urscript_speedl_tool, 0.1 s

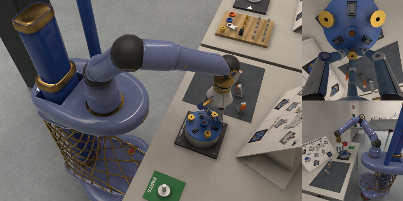R 228 870 619, 0 100 0, -10 0 99, 19, tips 0 -18 146, 16 8 146, -15 8 146. Base. Camera 1817, -1 78 62, 100 2 0

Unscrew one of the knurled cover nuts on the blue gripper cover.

speedl(in_tool([-0.005, -0.001, -0.006, 0.00, 0.00, -2.25]), a=5)
rq_move(247)
set_thumb([0.000, 0.000, 0.000])
set_index([0.000, 0.000, 0.000])
set_middle([0.000, 0.000, 0.000])
set_base([0.000, 0.000, 0.00])
